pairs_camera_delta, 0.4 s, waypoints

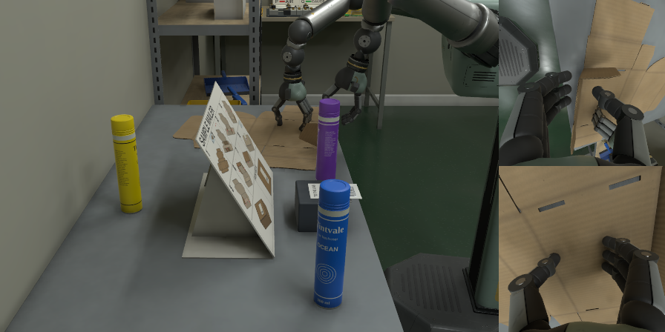R 145 -146 1823, 2 91 41, 93 14 -35, 66, tips 0 -44 144, 23 39 146, 0 40 146, -23 40 146. L 263 -153 1597, -29 86 42, -95 -32 1, 32, tips 0 26 145, 23 -24 147, 0 -24 147, -23 -24 146. Base. Camera 624, -1 -91 -40

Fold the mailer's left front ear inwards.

R: position x=+2 y=-30 z=-8 rotation rx=+0.2 ry=-0.5 rz=+0.2 grip=-66 thumb thumb_x=+0 thumb_y=+45 thumb_z=-11 index index_x=+0 index_y=-26 index_z=-4 middle middle_x=+0 middle_y=-28 middle_z=-4 ring ring_x=+0 ring_y=-28 ring_z=-4 | L: position x=-28 y=-8 z=+12 rotation rx=-0.2 ry=+1.2 rz=-2.8 grip=+28 thumb thumb_x=+0 thumb_y=+14 thumb_z=+0 index index_x=+0 index_y=-14 index_z=+0 middle middle_x=+0 middle_y=-14 middle_z=+0 ring ring_x=+0 ring_y=-14 ring_z=+0 | base forward=+0 left=+0 turn_left=+0.0
